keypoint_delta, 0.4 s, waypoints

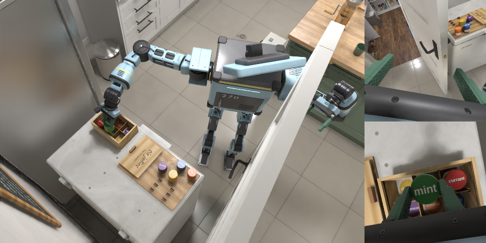R -394 1589 855, -24 92 -30, -79 -1 62, 49. L 657 1304 718, -66 50 -56, -41 39 82, 110. Base. Camera 2589, 2 88 48, 100 -2 0

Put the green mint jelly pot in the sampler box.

R500555501493499505508499493 L500500500 B500500500
